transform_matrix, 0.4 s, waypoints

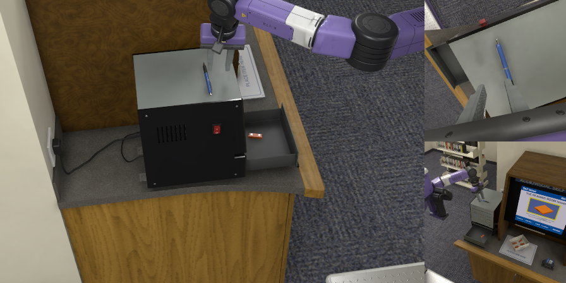R 409 663 1257, 27 4 -96, 11 99 8, 36. Camera -905 854 2323, 69 -9 -72, -14 -99 -1
matrix: -0.957 0.114 0.266 0.409 0.130 0.991 0.044 0.663 -0.258 0.077 -0.963 1.257; gripper: 0.036

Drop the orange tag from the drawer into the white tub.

matrix: -0.800 0.557 0.224 0.422 0.583 0.809 0.071 0.577 -0.142 0.187 -0.972 1.248
